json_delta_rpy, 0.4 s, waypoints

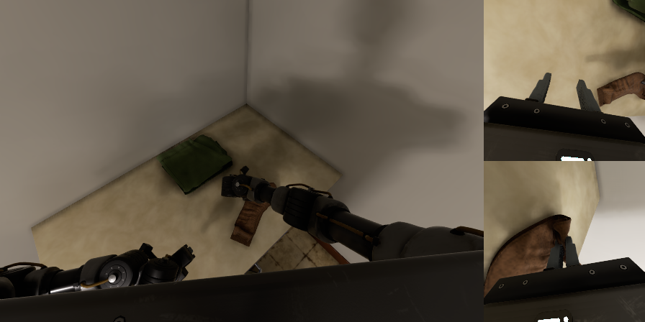R 494 -165 842, 11 -80 -58, 8 -58 81, 7. L 255 178 911, 38 0 -93, 53 -82 22, 51. Base. Head -5 55. Camera 122 -7 1629, 57 -5 -82, -9 -100 0

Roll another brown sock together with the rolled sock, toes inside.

{"right": {"position": {"x": -0.1, "y": 3.8, "z": -2.1}, "rotation": {"roll": -3.6, "pitch": -0.7, "yaw": 0.0}}, "left": {"position": {"x": 0.0, "y": 0.1, "z": -0.1}}}
